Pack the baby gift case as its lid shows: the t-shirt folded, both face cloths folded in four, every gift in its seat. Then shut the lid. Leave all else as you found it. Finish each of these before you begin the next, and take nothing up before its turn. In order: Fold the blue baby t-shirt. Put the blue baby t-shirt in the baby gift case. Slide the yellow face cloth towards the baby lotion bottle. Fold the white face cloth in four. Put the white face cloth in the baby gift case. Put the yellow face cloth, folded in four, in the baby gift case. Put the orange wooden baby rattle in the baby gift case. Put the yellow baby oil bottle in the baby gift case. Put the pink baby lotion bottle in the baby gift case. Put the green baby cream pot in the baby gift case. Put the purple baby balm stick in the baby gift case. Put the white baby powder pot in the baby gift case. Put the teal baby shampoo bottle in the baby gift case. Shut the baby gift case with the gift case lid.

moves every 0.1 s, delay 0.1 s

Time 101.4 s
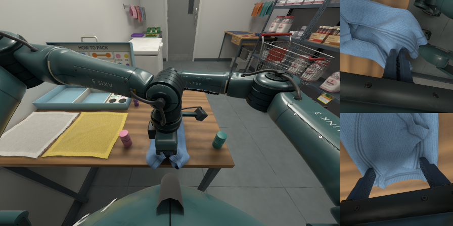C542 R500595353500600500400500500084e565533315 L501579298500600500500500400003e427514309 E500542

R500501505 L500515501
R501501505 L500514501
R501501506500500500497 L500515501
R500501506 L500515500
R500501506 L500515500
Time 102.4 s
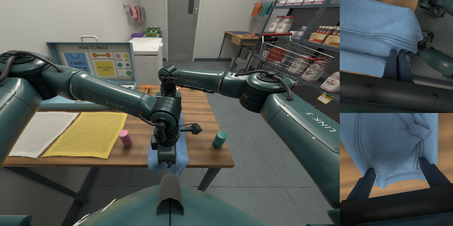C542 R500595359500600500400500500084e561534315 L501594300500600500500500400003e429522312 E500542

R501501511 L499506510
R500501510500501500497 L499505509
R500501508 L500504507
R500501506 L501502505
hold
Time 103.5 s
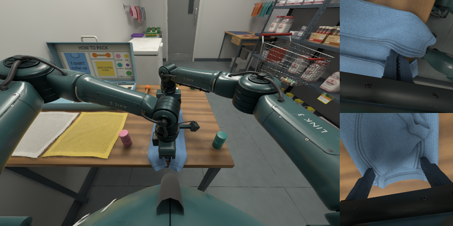C542 R500595365500600500400500500086e556535315 L501597305500600500500500400003e428525312 E500542

L500501500500500500509
L500501499
L500501498500500500510
L500502497500500500506
L500502497500500500505
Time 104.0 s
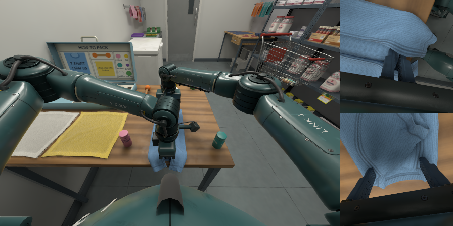C542 R500595364500600500400500500083e556535315 L501597305500600500500500400013e428525312 E500542

R501501501500500500503 L500501495
L500501495499500500512
R500501500500500500497 L500502495
L500502495500500500508
L500502495e501497500
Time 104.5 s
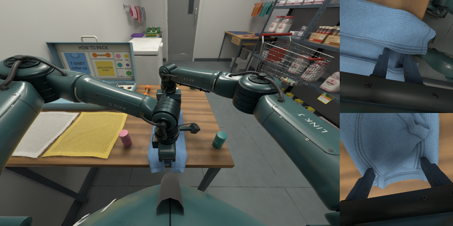C542 R500595365500600500400500500084e556535315 L501597303500600500500500400027e428525312 E500542

L500502495500500500507
L500502495
L500502496499500500503
R500501500500500500503
L500502497
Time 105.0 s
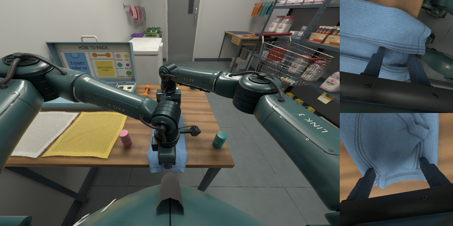C542 R500595365500600500400500500083e556535315 L501597301500600501500501400044e429524312 E500542

R500501500500500500497
hold
hold
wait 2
R500497500 L500498499
R501493500500500500503 L499493499
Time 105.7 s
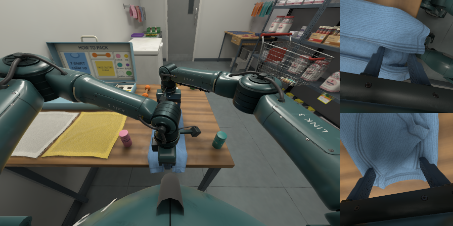C542 R500595365500600500400500500084e557535315 L501597300500600500500500400044e429524312 E500542

R501487500500501500500 L499487499
R501482498500502500497 L499483500500501499500
R503479495499504501500 L497480501501501498500
R506478493499506502497 L494479503501500498500
R508480490499509503500 L491482504502500497500
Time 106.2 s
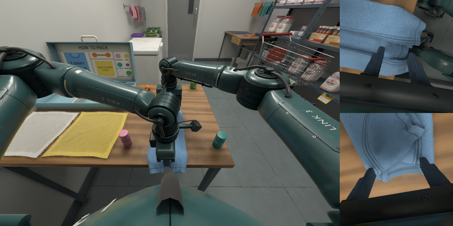C542 R501587363499600500400499503084e559531315 L501590300502600500499500400044e426520311 E500542

R510483487499511503500 L490485505502500496503
R511486485498513504500 L488488506503500495500
R512488483497515505496 L487490507503501495500
R513489483498516505500 L486491507503501495500
R513489482498515505497 L486491507503500495500
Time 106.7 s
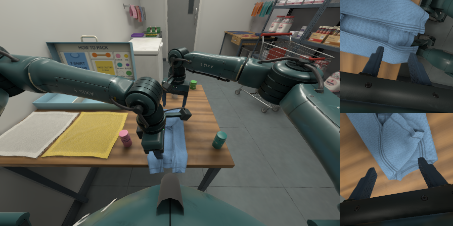C542 R507579356492600498403493525078e572527313 L495582303509599505499505400047e415518306 E500542

R513490482497515505500 L486491507504500495500
R513490483497515505500 L486491507504501495503
R513489484498515505500 L486491507503501496500
R512489484498515505495 L486492506503500496500
R512490483498515505500 L487492506503500495500
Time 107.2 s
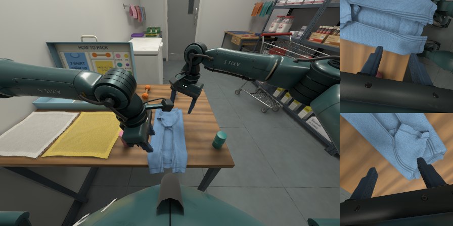C542 R514573347482598498415486551075e588525309 L487577307518598511499512401050e402519299 E500542

R511491483498515505500e524494487 L488492507503501495500e480501484
R509492483499515505500e523495487 L490493507504501496500
R508494484499515505495 L492494506504500496500
R506496484500515506500 L494495505503500496500
R504497484501515506496 L495496506503501496500
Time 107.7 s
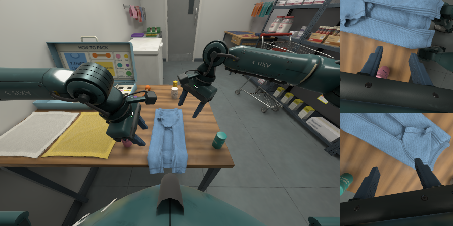C542 R519569338472596502435480573065e601524302 L481573310527595517499518402050e392520291 E500542

R503498484501515506500 L496497506504501496500
R503499485501514506497 L497497505504501496500
R503499485501514506500 L497497505504501497500
R502499484501515506497 L497496505504501497500
R502499484501515506500 L497496505503501497500
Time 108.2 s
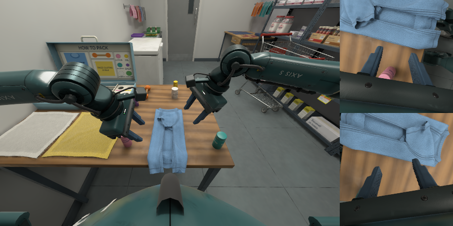C542 R521568329463592513460472587058e611525295 L479571313534591523499525403050e386523286 E500542

R503499485501515506497 L497497506503501496500
R503499486501514506500 L498497506504501496500
R502500486501513505500e511498488 L498497505504501497500
R502500488501511505500e507498490 L498498504503501498500
R502499490501509504500e506500492 L498498503502500498500
